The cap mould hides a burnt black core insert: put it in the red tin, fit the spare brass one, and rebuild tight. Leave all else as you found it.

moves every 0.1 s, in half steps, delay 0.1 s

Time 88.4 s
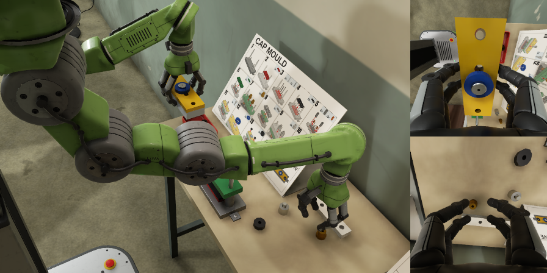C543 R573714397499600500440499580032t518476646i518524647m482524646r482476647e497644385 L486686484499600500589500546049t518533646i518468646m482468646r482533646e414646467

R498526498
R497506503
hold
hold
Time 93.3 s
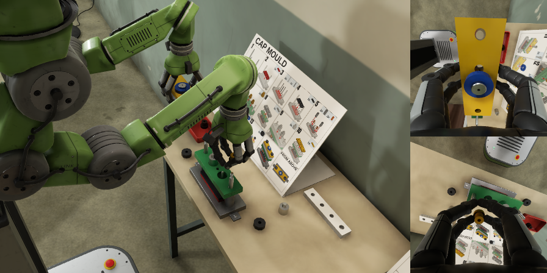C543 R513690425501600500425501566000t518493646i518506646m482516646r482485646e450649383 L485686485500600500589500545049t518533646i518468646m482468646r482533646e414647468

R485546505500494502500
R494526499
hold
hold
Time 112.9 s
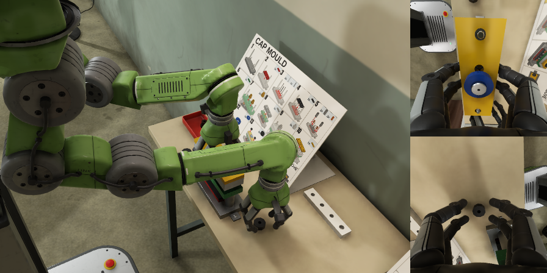C543 R539719400500600501402500481039t518472647i518527647m482527646r482472646e464649382 L510703435500600500589500545049t518533646i518468646m482468646r482533646e436652452

L496506501i499548476m499548476r498452477
L496508501t500475492i499536486m499536486r499464487
Lt500492499i500511498m500511498r500489498
Lt500501500i500499500m500499500r500501500
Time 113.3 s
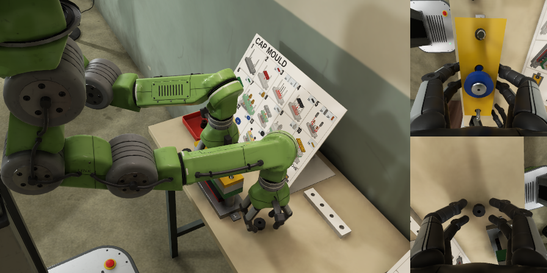C543 R539719400500600501402500480039t518472647i518527647m482527646r482472646e464649382 L510706435500600500589500545049t518533646i518468646m482468646r482533646e435653452

L496498501500498500500t500501500i500499500m500499500r500501500
Lt500501500i500499500m500499500r500501500
Lt500501500i500498500m500499500r500501500
Lt500506500i500493500m500494500r500505500
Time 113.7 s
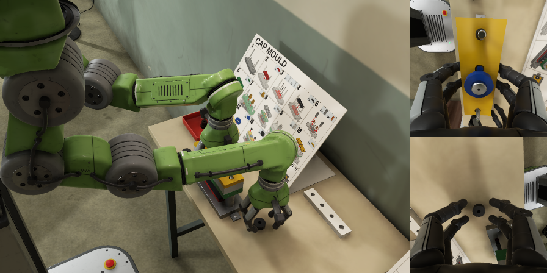C543 R539719400500600501402500480039t518472647i518527647m482527646r482472646e464649382 L510706435500600500589500546054t518536646i518465647m482465646r482536646e436653452

Lt500509500i500491500m500490500r500508500
Lt500506500i500494500m500493500r500506500
Li500497500
hold
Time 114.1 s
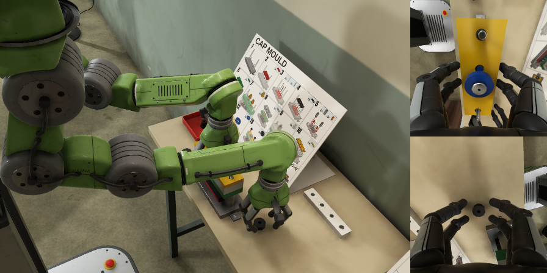C543 R539719400500600501402500480039t518472647i518527647m482527646r482472646e464649382 L510706435500600500589500546070t518543646i518458647m482457646r482542646e436653452

L498484500500496500500
L498464500500490500500
L490442508500480500500
L480424521500466500500t500499500i500501500m500501500r500499500
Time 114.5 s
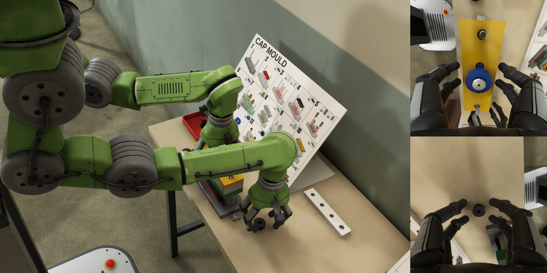C543 R539719400500600501402500480039t518472647i518527647m482527646r482472646e464649382 L510700435500600500586500551070t518543646i518457647m482457646r482542646e436651452

L461434547500458500500t500494500i500506500m500506500r500494500
L439462577500454500500t500488500i500512500m500512500r500488500
Re502502500 L424494594500452502500t500488500i500512500m500512500r500488500e430506538
L421520599500450502500t500499500i500502500m500502500r500498500e428516534
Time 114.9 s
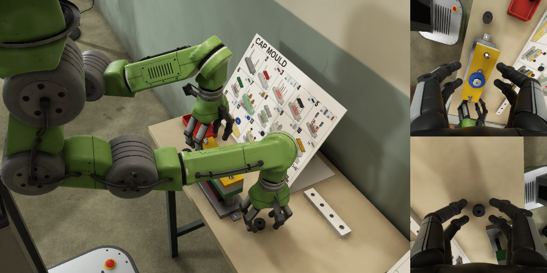C543 R539719400500600501402500480039t518472647i518527647m482527646r482472646e464650382 L501689448501600500565499576054t518535647i518465647m482465647r482535646e424650458

L427548589500450502500t500490498i500516497m500515497r500485497e428532528
L437576577501450504500t500497500i500503500m500503500r500497500
L457590554501450504500t500496500i500503500m500503500r500497500
L476594530502452502500t500491498i500513497m500513497r500488497
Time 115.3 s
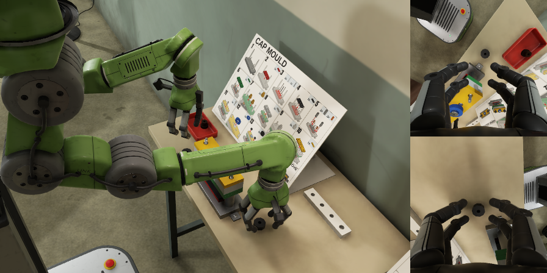C543 R539719401500600501402500480039t518472647i518527647m482527646r482472646e464650382 L486701466500600499533501595037t518528646i518474646m482474646r482526646e411660463

L488582511502454500500t500499501i500499501m500500501r500501501
L494562501500458500500t500502501i500497501m500497501
L498538500500470500500
L498516500
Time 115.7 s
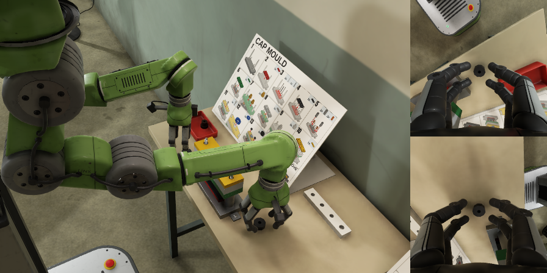C543 R539719400500600500402500480039t518472647i518527647m482527646r482472646e464650382 L484718468499600499500501600035t518526647i518475647m482475646r482526646e408666463

hold
Li500499500
hold
R498506500 L498506498
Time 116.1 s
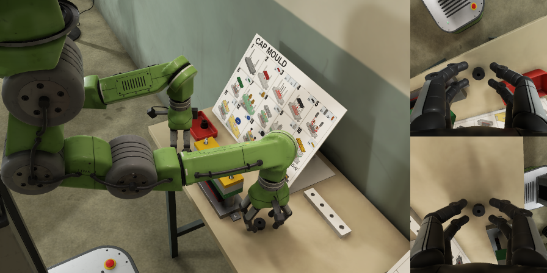C543 R539719400500600500402500480039t518472647i518527647m482527646r482472646e464650382 L484719468500600500497500600038t518527647i518473647m482473646r482527647e408667463

R498516498 L496518499
R498524498 L496524501
R498528500 L496528501
R498524500 L498524500
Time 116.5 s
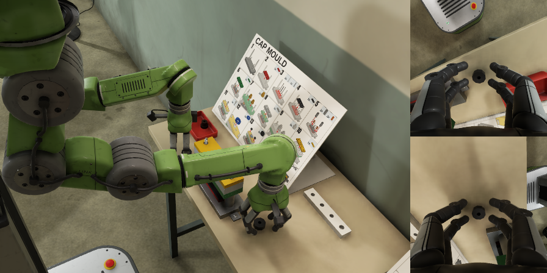C543 R539724400500600500402500480039t518472647i518527647m482527646r482472646e464652382 L484723468499600500497500600039t518528647i518473647m482473646r482527647e407668463

R496518499i500499500e502502502 L498518500t500499500i500501500r500499500
R498508500t500505500i500495500m500495500r500505500e502496502 L498510500t500495500i500505500m500505500r500495500
hold
R498498500t500505500i500495500m500495500 Lt500495500i500505500m500505500r500495500
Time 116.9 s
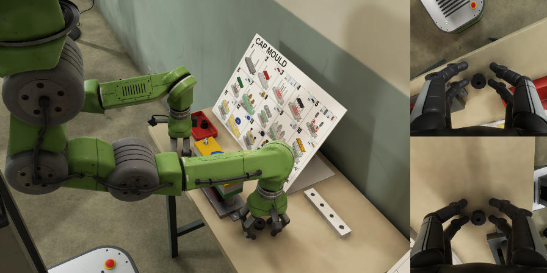C543 R539727400500600500402500480034t518475647i518525647m482525646r482474646e465652382 L484727468499600500497500600033t518525647i518475647m482475646r482525647e407669463

Rt500505500i500495500m500495500r500505500 Lt500495500i500505500m500505500r500495500
Rt500505500i500495500m500495500 Lt500495500i500505500m500505500r500495500
Rt500505500i500495500m500501500r500499500 Lt500495500i500505500m500499500r500499500
Rt500505500i500495500m500501500r500499500 Lt500495500i500505500m500499500r500500499
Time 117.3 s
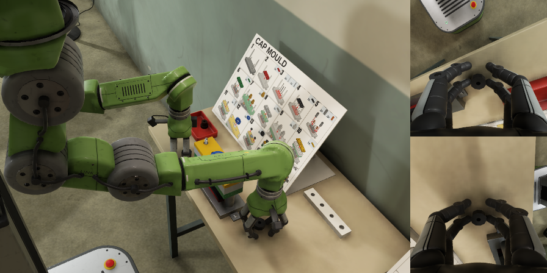C543 R539727400500600501402500480021t518481646i518519647m482522647r482477647e465652382 L484727468500600500497500600021t518518647i518481647m482478647r482522647e407669463

Rt500505500i500495500 Lt500495500i500505500
Rt500505500i500495500 Lt500495500i500505500
Rt500505500i500495500 Lt500495500i500505500
Rt500505500i500495500 Lt500495500i500505500
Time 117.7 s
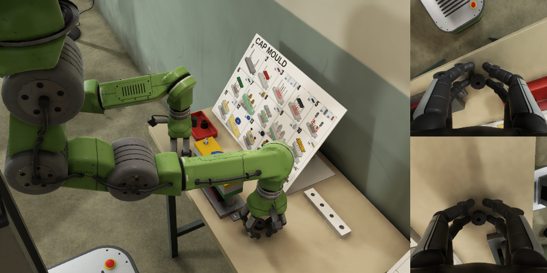C543 R539727400500600500402500480010t518488646i518513647m482523647r482476647e465652382 L484727468500600500497500600009t518512647i518487647m482476647r482522647e407669463

Rt500505500i500495500 Lt500495500i500505500
Rt500505500i500495500 Lt500495500i500505500
Rt500504500i500495500 Lt500496500i500505500
Rt500502499i500496498m500494499r500506499 Lt500498499i500504498m500505499r500496499
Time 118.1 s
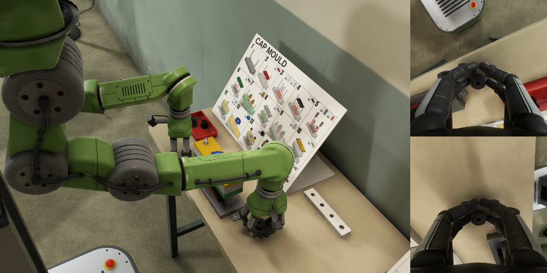C543 R539727400500600500402500480000t518494647i518508647m482523647r482476647e465652382 L484727468500600500497500600000t518506647i518492647m482476647r482522646e407669463

Rt500506497i500489495m500487497r500513497 Lt500495496i500509495m500512496r500490497
Rt500505497i500492496m500490497r500510497 Lt500498498i500504497m500506498r500495499
Rt500503499i500495498m500494498r500506498
Rm500494498
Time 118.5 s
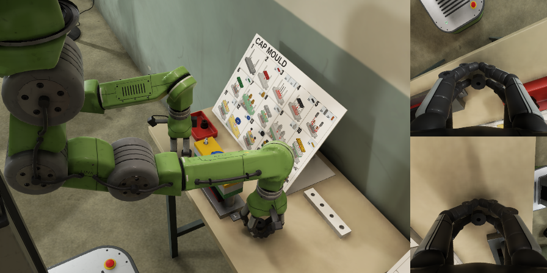C543 R539727400500600500402500480000t518494646i518506646m482521647r482478647e465652382 L484727468500600500497500600000t518506646i518493646m482478646r482522646e407669463

Ri500496498
hold
Rt500503498
hold
hold
Rt500502499
hold
hold
hold
Ri500496498
hold
hold
hold
hold
Rt500502499
Ri500497499
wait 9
Ri500496498
hold
hold
hold
hold
hold
R498490500500496500500 L498488498502490500500
R498476500500488500500 L498474498502474500500
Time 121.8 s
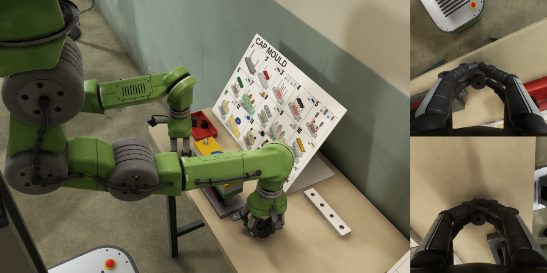C543 R539727400500600500402500480000t518494646i518507646m482521647r482478647e465652382 L484727468499600500496500600000t518506646i518493646m482478646r482522647e407669463

R498454498500478500500 L498450500500448500500
R496434499500466500500 L498428500500420500500
R497410503500458500500 L503402495500402500500
R491392508498454500500e498466502 L510384488500392500500e516484501
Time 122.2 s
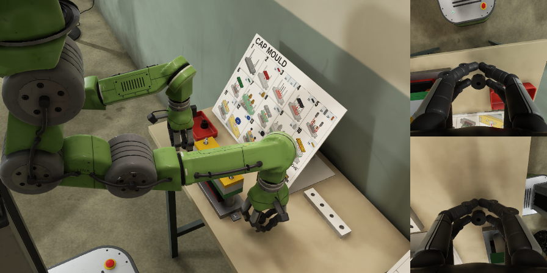C543 R539715400500600501408500461000t518494646i518507646m482521647r482478647e463647382 L484714468500600500452500588000t518506646i518493646m482478646r482522647e409666463

R478386521498452500500 L532386468500388500500
R460396541498452502500e486488509 L557402443498388502500
R447420559498452502500i500497499e484506512 L570426427498390500500
R441448566500454502500e480508512 L572452425500392500500
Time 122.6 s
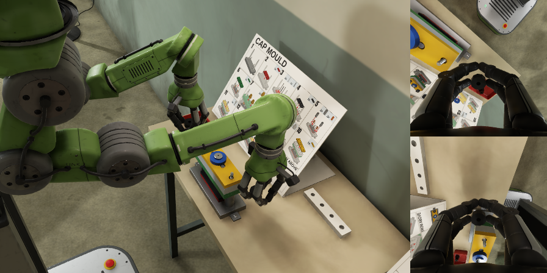C543 R533692407501600500428501431000t518494646i518507646m482521647r482478647e459644383 L493691459500600500402500522000t518506646i518493646m482478646r482522647e423655460

R445478557501456504500e484512510 L558480438500398500500
R462502541500458502500e489520506 L538502459500404498500e533474485
R478510523500470502500 L520510479500432498500e511484494
R488504509 L507504492497470497500e504498499
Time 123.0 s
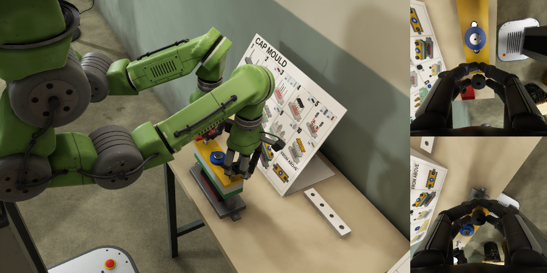C543 R523689417501600500453500412000t518494646i518507646m482521647r482478647e456647384 L505688448498600501413499450000t518506646i518493646m482478646r482522647e433649456

hold
R498498500500500500500 L496500501500500498500
hold
hold
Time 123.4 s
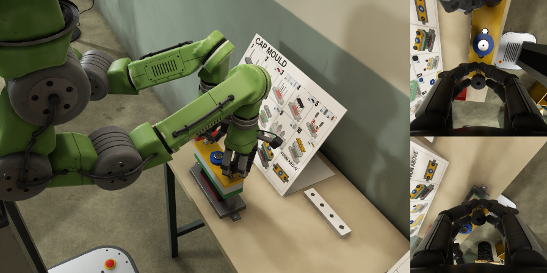C543 R523689418500600500456500410000t518494646i518507646m482521647r482478647e456647384 L505689447499600500417500444000t518506646i518493646m482478646r482522647e432650456

hold
R496498501
hold
hold
hold
hold
Ri500496498
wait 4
L498500500
hold
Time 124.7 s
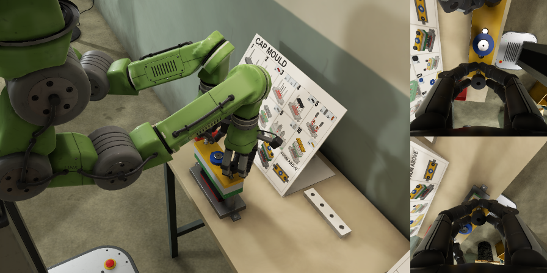C543 R522689418500600500456500410000t518494646i518507646m482521647r482478647e456647384 L505689447500600500417500444000t518506646i518493646m482478646r482522647e432650456

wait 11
Ri500497499
hold
hold
hold
hold
hold
hold
hold
hold
hold
hold
R496506501 L498504500
R496512499 L498512500
R498516498 L498516500
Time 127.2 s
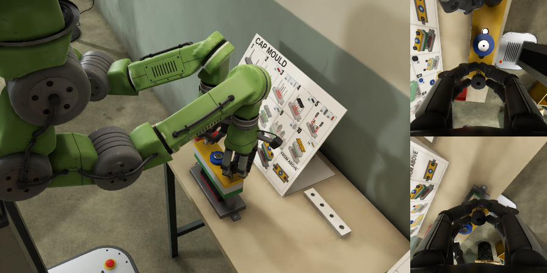C543 R522691418500600500456500410000t518494646i518507646m482521647r482478647e456648384 L505690447499600500417500444000t518506646i518493646m482478646r482522647e432651456

R498518500 L498518500
R498516500 L498516500
R496512499500508500500 L496512499500508498500
R491506496500548500500i500496498 L489506498500548498500
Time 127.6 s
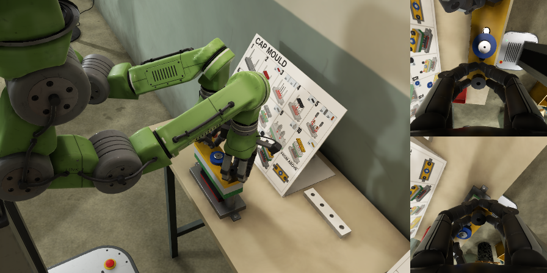C543 R522694418500600500455500411000t518494646i518507646m482521647r482478647e455650384 L505694447500600500416500445000t518506646i518493646m482478646r482522647e432653457

R488502490500590500500 L481502496500592500500
R484498491500610498500 L479498498500610500500
R482498494500614500500i500496499 L478498503500614500500
R481498498500614500500e491508496 L479500507500614500500e490496502
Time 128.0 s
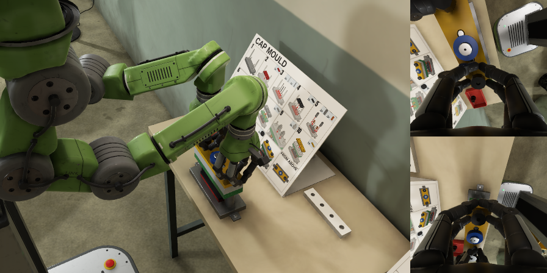C543 R520695416500600500409500458000t518494646i518507646m482521647r482478647e453655383 L502695446500600500400500510000t518506646i518493646m482478646r482522647e427652457

R482498500500614500500 L482500510500614500500
R480500504500614500500 L485500514500614500500
R481498508500616500500 L487498515500616502500
R484498512500614502500 L490498519500614502500
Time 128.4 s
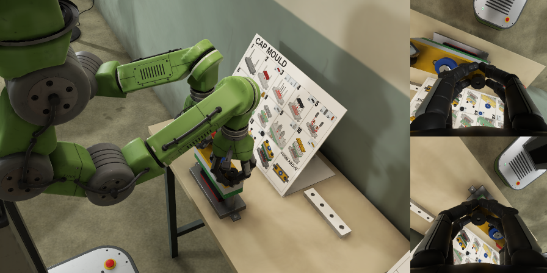C543 R516695416501600500410501543000t518494646i518506646m482521646r482477647e451658382 L499695448500600500443500582000t518506646i518493646m482478646r482521646e424650458

R488500513500614502500 L494500520500614500500
R491498514500614500500 L498500519500614500500
R493498516500614500500 L502498518500614500500
R498498517500614500500 L506498517500614500500
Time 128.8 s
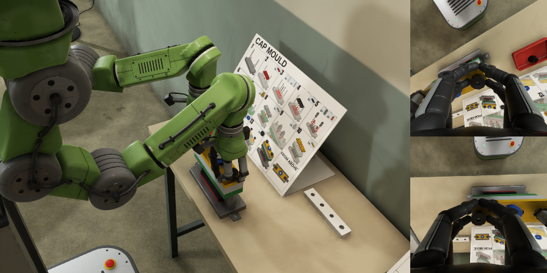C543 R514695419500600500475500597000t518494646i518506646m482521647r482478646e452660383 L498695452500600500527500596000t518506646i518493646m482477646r482521646e423646459

R499500516500614500500 L507500515500614500500
R503500516500614500500 L511500512502614498500
R507498513502614500500 L514498509500614498500
R509498512502616500500 L515498505500614500500
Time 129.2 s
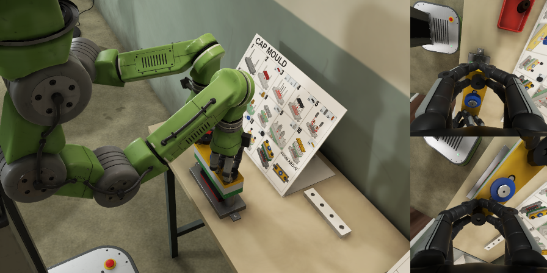C543 R515695422500600499558501582000t518494646i518506646m482521647r482478646e454660385 L501695455500600500591500541000t518506646i518493646m482477646r482521646e425642460

R512498510500614500500 L515498503500614500500
R513498505500614500500 L516498497500616498500
R513498501502616498500 L515498493500616498500
R514498497500614498500 L512498489500614498500
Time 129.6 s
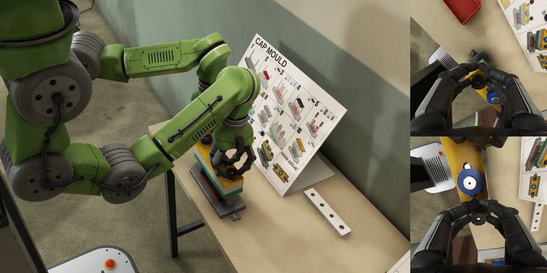C543 R518695424500600500600500508000t518494646i518506646m482521647r482478646e457660387 L505695455499600500590501456000t518506646i518493646m482478646r482522647e429637460

R511498496500606500500i500497499r500506499 L510498488500606498500i500503499
R505498497500566500500t500496500i500503499m500496499r500504499 L505498493500564498500t500503500i500498500m500503499r500498499e507500496
R500496498t500486501i500513501m500501500r500499500 L500496498500520500500t500513501i500488501m500499500r500502500
Rt500481501i500520501m500504500r500496500 Lt500519501i500482501m500496500r500504500
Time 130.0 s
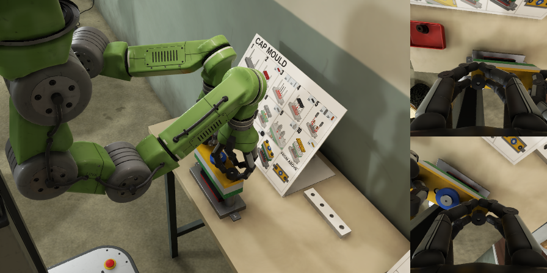C543 R521695423499600500586500449000t518491646i518508646m482522647r482478647e459660387 L507695453500600500549500413000t518508646i518492646m482478646r482522646e430636459

Rt500484500m500505500r500496500 L498496500t500516500i500483500m500496500r500504500
Li500490500
Rm500502500 L496498501t500503500
R498498500t500501500
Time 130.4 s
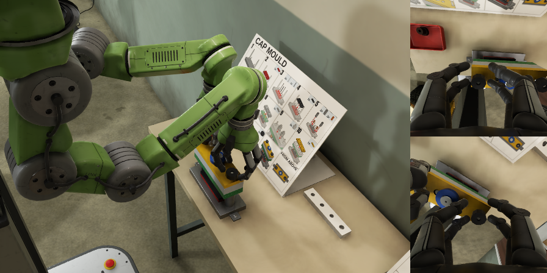C543 R521695423500600500586500449037t518473646i518526647m482527647r482474647e459660387 L507694453500600500549500413035t518526646i518475646m482474646r482526647e430636459

Rt500501500e495488497
hold
Re496490499 Le502502500
hold
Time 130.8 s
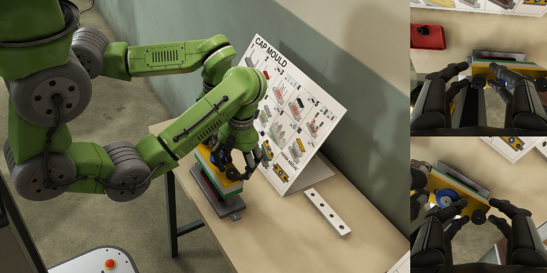C543 R521695423500600500586500449037t518474646i518527647m482527647r482474647e458659387 L507695453500600500549500413036t518527647i518474647m482474646r482527647e430636459

hold
hold
R489498498502452500500 L490498500500452498500
R483498496500402500500 L480500502500402498500
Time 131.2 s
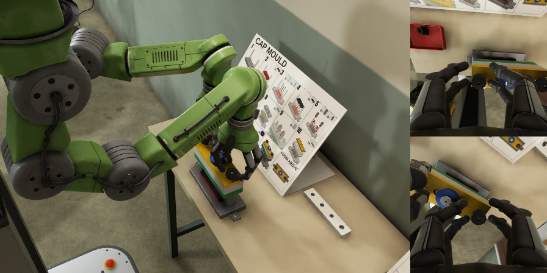C543 R521695423500600500588500453037t518474646i518527647m482527647r482473647e457658386 L507694453500600500553500415036t518527647i518474647m482474646r482527647e429637459

R483498489500386498500 L477500497500386500500
R487500488500386500500 L482500492500386502500
R495500487500388500500 L490500490500388502500
R501500487500386500500t500502500i500497499m500497500r500503500 L496502489500386500500t500497500i500502500m500502500r500497500
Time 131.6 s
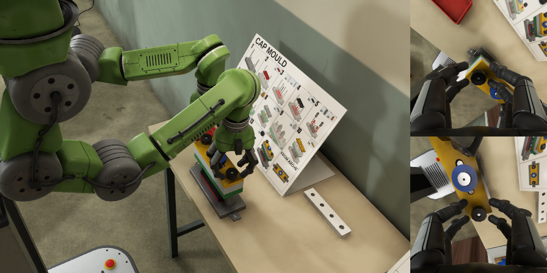C543 R518695421500600500593500536037t518474646i518527647m482527647r482473647e454654384 L503695452500600500599500484036t518527647i518474647m482474646r482527647e427642459

R502500491500386500500t500503500i500494499m500495499r500505499 L498502492500386500500t500496499i500505499m500504499r500495499
R500500498500386500500t500510497i500484495m500485495r500515495 L498500498500386500500t500490497i500514496m500514496r500486496
R498500500500386500500t500502499i500497499m500497499r500503499 L496498501500386500500t500499500i500501500m500501500r500498500
R496500501500386500500t500498501i500503501m500503501r500497501 L496500501500386500500t500502501r500503501
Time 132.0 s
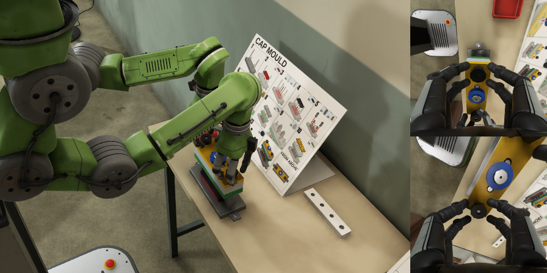C543 R519695420500600501532500595021t518480645i518517644m482518644r482483644e453651383 L503695451500600500575500566021t518520645i518482645m482481644r482518645e427647458

R496500501500386498500t500496502 L498500500500386500500
R498500500500386498500e498494498 L498500500500386500500m500498501e506510501
R498500500498386500500 L498500500500386500500
R498498500498388500500i500501500e502494502 L498500500500386500500
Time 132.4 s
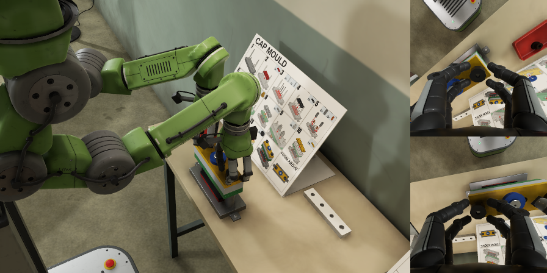C543 R518696420500600500448500586030t518477647i518523646m482523646r482477646e452648383 L503695451500600500499500600030t518523647i518477646m482477646r482523646e428651458

R498500500500386500500e500502500 L498498500500386500500e506512501
R498500500500386500500e500504500 L498500500500388500500e502500500
R498498500500386500500 L498500500500386500500
R496500499500386500500t500503500i500498500m500498500r500502500 L496500501500386500500t500497500i500502500m500502500r500498500
